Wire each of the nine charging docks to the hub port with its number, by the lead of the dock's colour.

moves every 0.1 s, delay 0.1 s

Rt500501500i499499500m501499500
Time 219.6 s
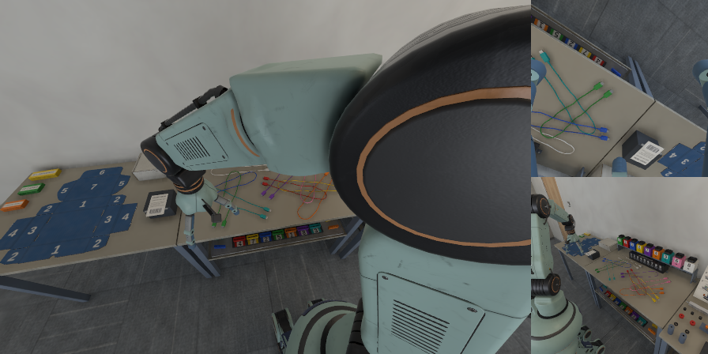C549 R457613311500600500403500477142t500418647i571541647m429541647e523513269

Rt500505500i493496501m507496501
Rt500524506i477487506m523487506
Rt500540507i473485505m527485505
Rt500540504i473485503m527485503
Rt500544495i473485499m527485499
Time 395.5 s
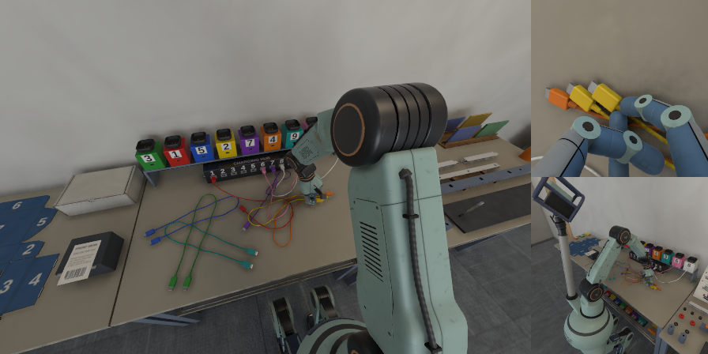C549 R552656356538592496408539510013t500528602i508504645m493502643e538533301

Ri480491484m519494487
Ri477493482
Ri476496482
Ri474500482
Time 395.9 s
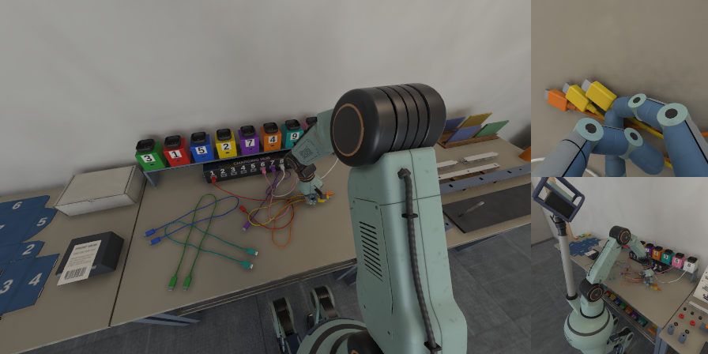C549 R552656356539592496408539510012t500528602i506498642m493497642e538534302

Ri473502481
hold
hold
hold
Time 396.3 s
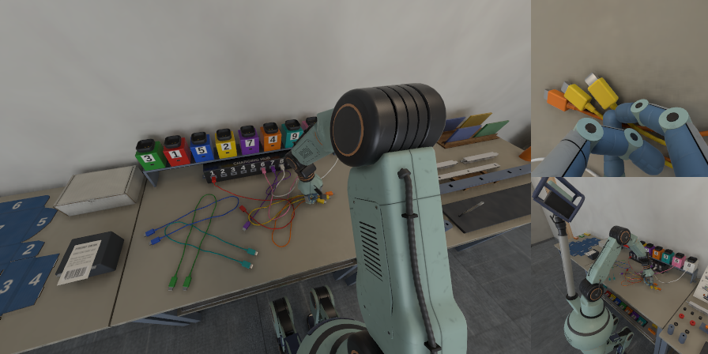C549 R552656356539592496408539510012t500528602i501504641m491496643e538534302

hold
Ri504489500
Ri508489503
hold
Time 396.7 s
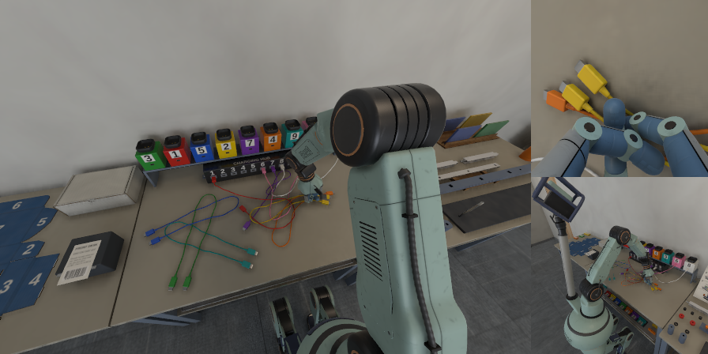C549 R552656356539592496408539510019t500528602i494505638m511490628e538534302

Rt500500501
R500498500
R500495500t500500501
R500495500
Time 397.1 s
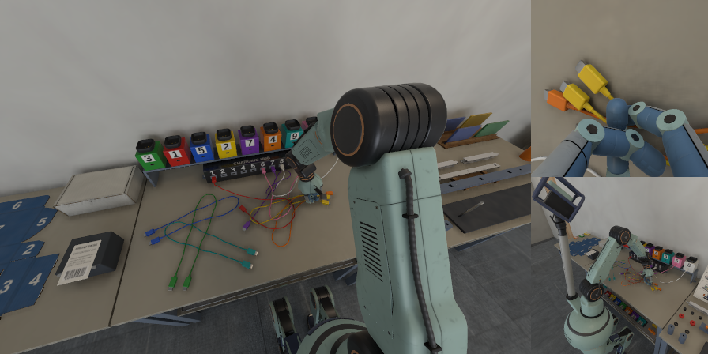C549 R552655356539592496408539510015t500529601i499502640m512491629e538533302

Rt500500501
hold
hold
Rt500499501i515505506m488509512
Ri516506506m481513516
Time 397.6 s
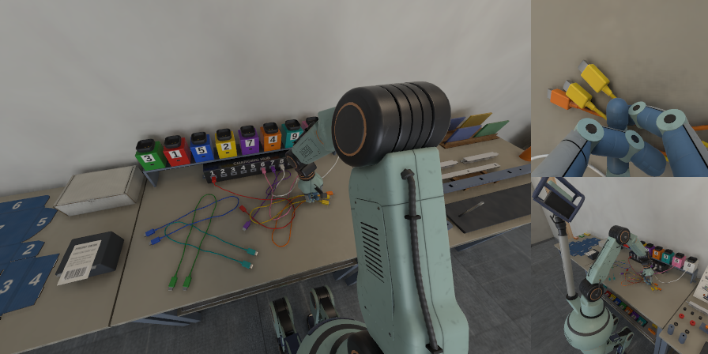C549 R552654356539592496408539510015t500529601i499503641m512491629e538533301

Rm481513514
Rm482512509
Rm488507504
hold
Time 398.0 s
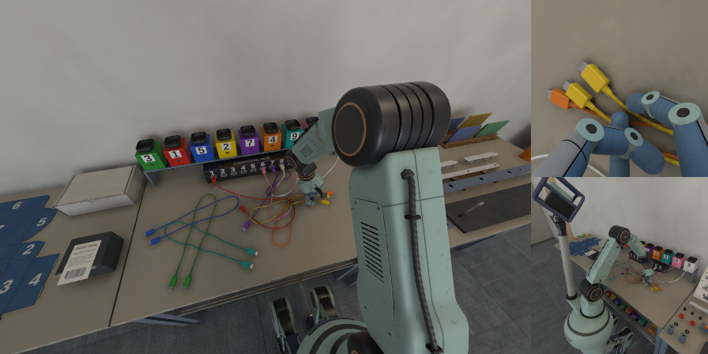C549 R552654356539592496408539510022t500528602i514508646m490506645e538533301

hold
hold
hold
R504500499500504499500
R508500498500507499500
